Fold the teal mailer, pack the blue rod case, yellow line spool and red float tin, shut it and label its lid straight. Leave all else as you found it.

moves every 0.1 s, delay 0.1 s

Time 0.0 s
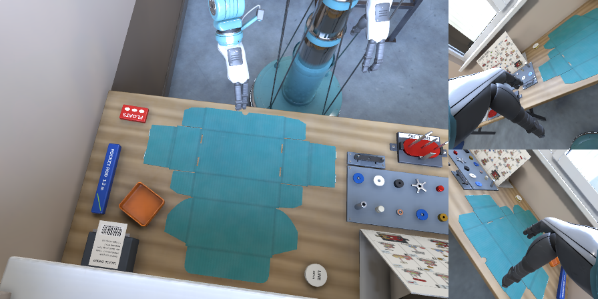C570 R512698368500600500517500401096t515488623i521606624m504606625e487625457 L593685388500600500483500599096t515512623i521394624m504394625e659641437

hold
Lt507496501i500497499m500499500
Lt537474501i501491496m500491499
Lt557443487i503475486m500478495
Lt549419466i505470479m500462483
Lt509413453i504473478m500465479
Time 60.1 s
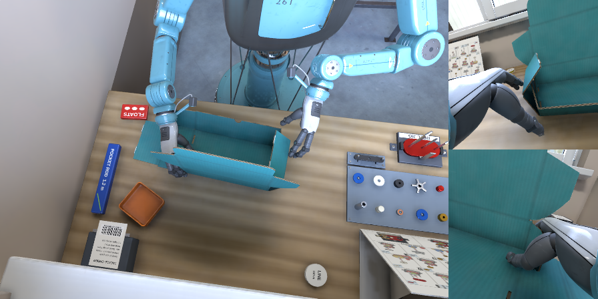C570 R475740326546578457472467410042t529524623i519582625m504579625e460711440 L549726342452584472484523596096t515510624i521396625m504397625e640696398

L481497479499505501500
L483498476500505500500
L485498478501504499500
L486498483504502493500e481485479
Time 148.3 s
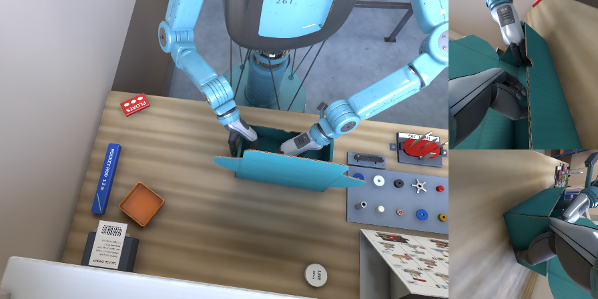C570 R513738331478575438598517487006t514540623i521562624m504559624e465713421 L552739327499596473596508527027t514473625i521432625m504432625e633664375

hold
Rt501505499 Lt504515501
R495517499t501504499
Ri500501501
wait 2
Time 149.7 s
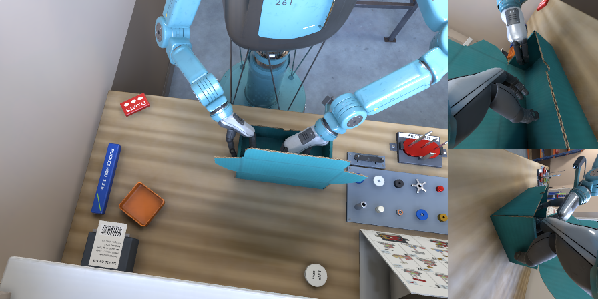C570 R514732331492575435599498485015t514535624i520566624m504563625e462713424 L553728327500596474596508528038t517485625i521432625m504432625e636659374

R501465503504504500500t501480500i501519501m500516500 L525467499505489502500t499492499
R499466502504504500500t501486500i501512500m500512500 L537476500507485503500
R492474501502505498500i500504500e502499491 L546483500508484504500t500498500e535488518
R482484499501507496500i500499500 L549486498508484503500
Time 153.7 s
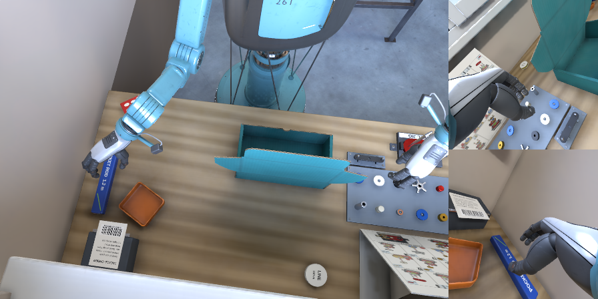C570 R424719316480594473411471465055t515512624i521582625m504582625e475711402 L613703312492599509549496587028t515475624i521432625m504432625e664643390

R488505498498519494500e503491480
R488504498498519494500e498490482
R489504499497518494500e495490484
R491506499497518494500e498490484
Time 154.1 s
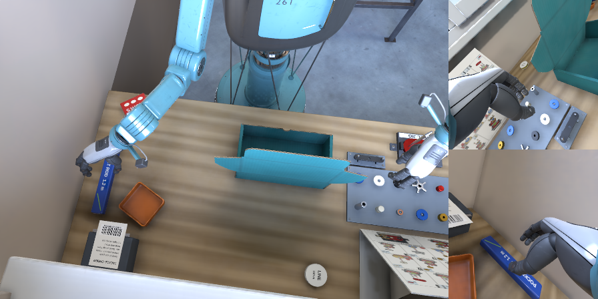C570 R419721315481595475403478488055t515512624i521582625m504582625e476707394 L613703312492599509549496587028t515475624i521432625m504432625e664643390

R493510499497517494500
R495513499498515495500
R498519500499509497500
R500522500
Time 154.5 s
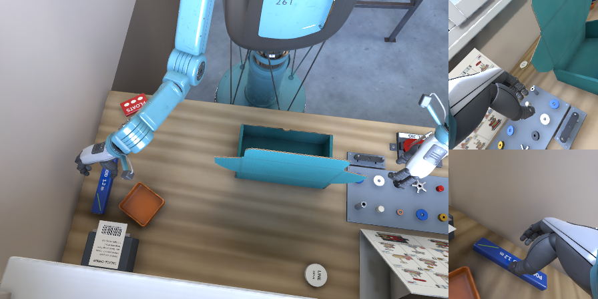C570 R416724315484596476402486513055t515512624i521582625m504582625e476704388 L613703312492599509549496587028t515475624i521432625m504432625e664643390

R500516501
R500506500
R500501500
hold
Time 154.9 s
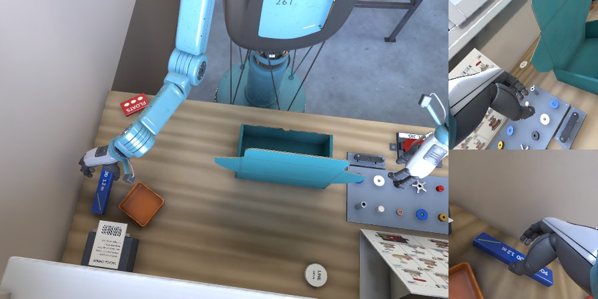C570 R416731315484596476402487516055t515512624i521582625m504582625e477704389 L613703312492599509549496587028t515475624i521432625m504432625e664643390

hold
hold
hold
L500499501
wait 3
R499508501
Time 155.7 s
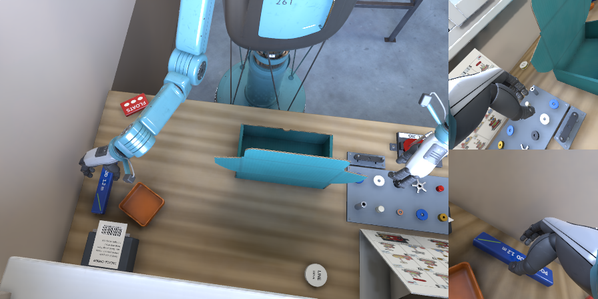C570 R416731315484596476402487516055t515512624i521582625m504582625e477704389 L613703312492599509549496587028t515475624i521432625m504432625e665643391

R499516501
R500521501
R500519500
R500512500
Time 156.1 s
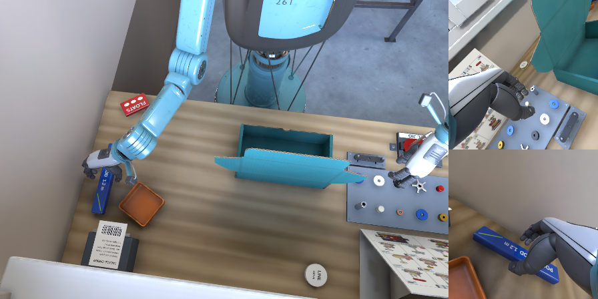C570 R416737315484596476402487515055t515512624i521582625m504582625e477705390 L613703312492599509549496587028t515475624i521432625m504432625e665643391

hold
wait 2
Rt500506500i500494500m501495500
Rt500511500i500489500m501489500
Rt500512500i500488500m500488500
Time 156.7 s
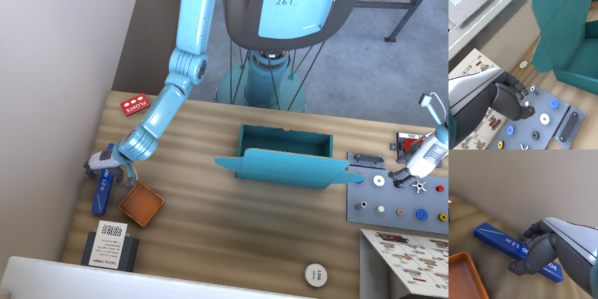C570 R416739315484596476402487516052t515513624i521581625m504580625e477705390 L613703312492599509549496587028t515475624i521432625m504432625e665643391

Rt500510500i500488500m500488500
Rt500508500i500495500m500495500
Rt500502499i500499499m500500499
Rt500510497i500495498m500499498
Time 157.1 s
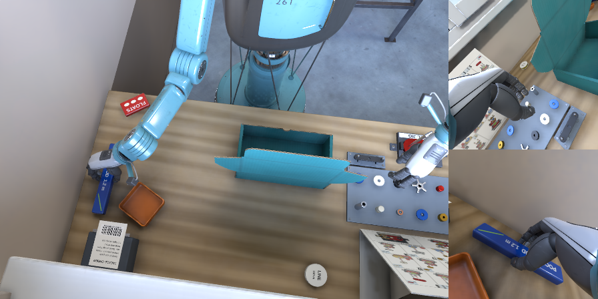C570 R416739315484596476402487516033t515522625i521570626m504570626e477705390 L613703312492599509549496587028t515475624i521432625m504432625e665643391

Rt501516495i500490497m500496498
R500498500t501517496m500495499
R500493500t501517496i499488497m500493498
R500482500
R500469500
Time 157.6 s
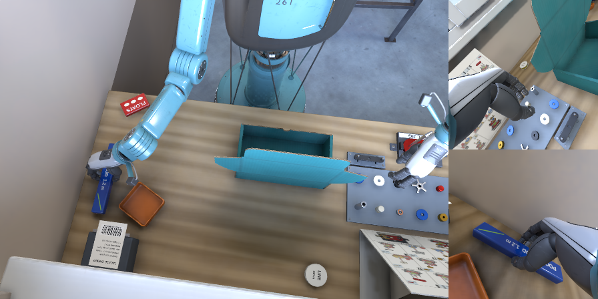C570 R416739315484596476402487516031t515524624i521570625m504570625e477705390 L613703312492599509549496587028t515475624i521432625m504432625e665643391

R500469500
R500483501
hold
R500500500
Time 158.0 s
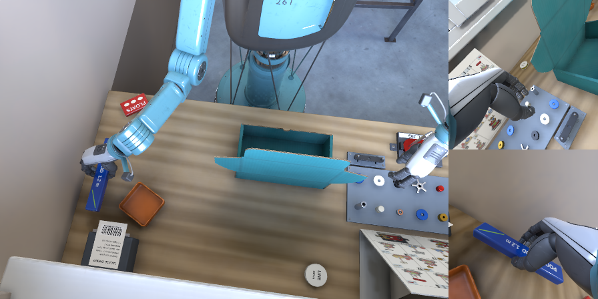C570 R416728315484596476402487515031t515523624i521569625m504570625e477704388 L613703312492599509549496587028t515475624i521432625m504432625e665643391

hold
R503499501500499500500
R517495509502493500500e498509515
R533491517505487499500e498516528
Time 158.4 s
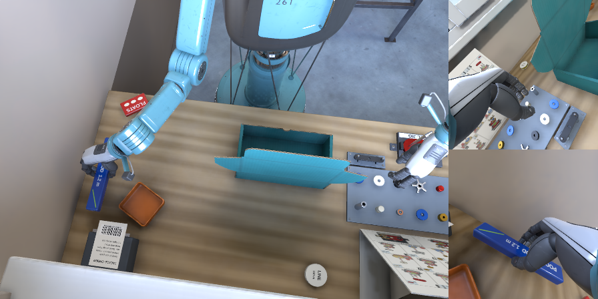C570 R416728315484596476402487515031t515523624i521569625m504570625e477704388 L613703312492599509549496587028t515475624i521432625m504432625e665643391

R543488523506484499500e497517533
R547488525506483499500e497515532
R548488525506483499500e501512529
R548488525506483498500e506510524
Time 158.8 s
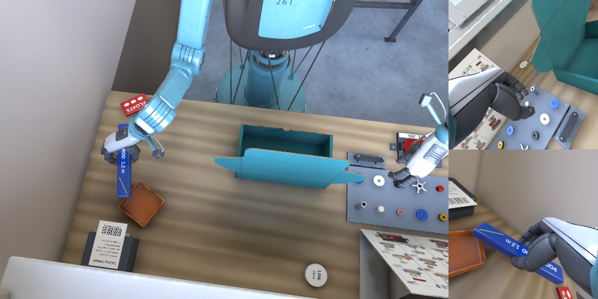C570 R435723325490597480401487490031t515523624i521569625m504569625e476711401 L613703312492599509549496587028t515475624i521432625m504432625e665643391

R547487525506482498500
R547487525506482498500
R546487525505482497500
R545486525505482496500
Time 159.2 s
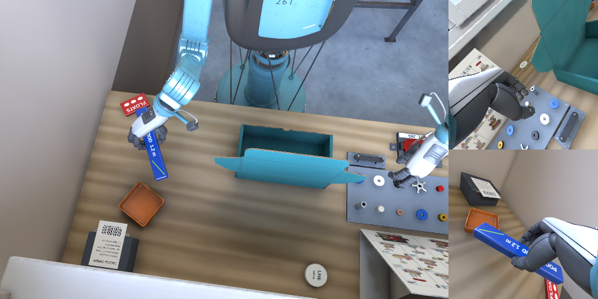C570 R454717336496599486407491465031t515523624i521569625m504569625e479714410 L613703312492599509549496587028t515475624i521432625m504432625e665643391

R542485524504482496500e504503510
R541486522504482497500e514504507
R543488515503481497500e531504501
R547490506502481496500e541502497
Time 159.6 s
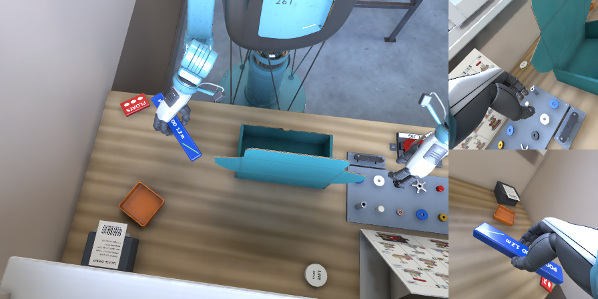C570 R470712345502599490417497445031t515523624i521569625m504569625e483716415 L613703312492599509549496587028t515475624i521432625m504432625e665643391

R550492498500482496500e534499496
R552493493499483496500e520498495
R552496490497483496500e503499494
R553497489496484496500e498499494
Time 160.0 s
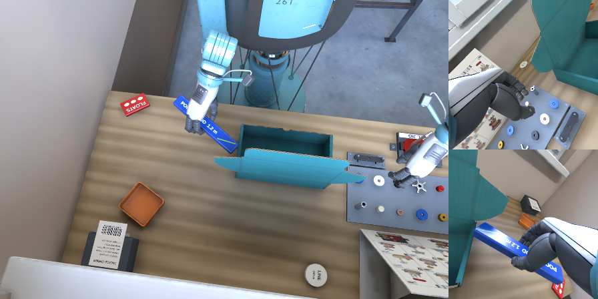C570 R491708345510599492434500425031t515523624i521569625m504569625e496716413 L613703312492599509549496587028t515475624i521432625m504432625e665643391

R553498488495484497500e502499495
R553498488494485497500e500498493
R553499488493485497500e501499495
R552499487491485498500e505499498
